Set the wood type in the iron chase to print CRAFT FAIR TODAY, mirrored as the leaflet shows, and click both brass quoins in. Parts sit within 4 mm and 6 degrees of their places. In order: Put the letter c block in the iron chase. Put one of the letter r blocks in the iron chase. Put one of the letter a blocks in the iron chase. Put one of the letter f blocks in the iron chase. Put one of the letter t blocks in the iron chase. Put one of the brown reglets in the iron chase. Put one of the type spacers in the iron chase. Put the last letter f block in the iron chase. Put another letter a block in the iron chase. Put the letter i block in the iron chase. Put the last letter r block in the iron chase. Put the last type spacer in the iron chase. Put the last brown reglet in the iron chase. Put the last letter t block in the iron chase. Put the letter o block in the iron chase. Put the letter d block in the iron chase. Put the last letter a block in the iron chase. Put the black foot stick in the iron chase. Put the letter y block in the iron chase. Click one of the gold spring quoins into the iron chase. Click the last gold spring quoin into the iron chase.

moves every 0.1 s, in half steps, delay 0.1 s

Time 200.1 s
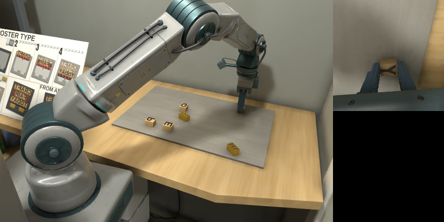C530 R568619459500600500526500596030e513530397

R498460501
R490456503
R479458507
R456468515500502500500
R431478523500504500500
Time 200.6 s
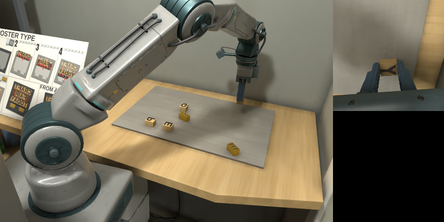C530 R565609460500600500526500596030e510526396

R404488533500506500500
R387494539500508500500
R377500541498508501500
R375500542498506501500
R375500542500506500500
